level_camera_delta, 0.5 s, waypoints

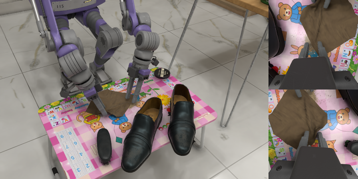R -110 674 711, 33 94 10, 29 0 -96, 26. L -4 673 778, -24 94 -25, -72 0 69, 26. Camera 979, 1 63 78, 100 -1 0

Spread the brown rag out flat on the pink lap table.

R457472511496483509500 L468473520503462499500
